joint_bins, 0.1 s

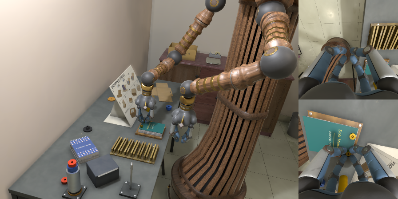R joints 39 27 -86 91 27 -92 113, 564 -43 52, 1 0 -100, 43 -90 1, 20, tips 0 -20 179, 19 -1 179, 0 20 179, -19 0 179. L joints 59 81 -133 118 57 -58 -95, 470 287 133, 0 -1 -100, 98 21 0, 22, tips 0 21 179, 20 0 179, 0 -20 179, -20 1 179. Torso joints 582. Base. Camera 985 1199 878, -30 -84 -46, -95 30 7

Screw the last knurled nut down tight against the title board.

127 138 118 128 138 133 97 28 128 127 128 128 128 128 128 128 128 128 128 128 128 128 128 128 128 128 128 28 128 128 128 128 128 128 128 128 128 128 128 128 128 128 128 128
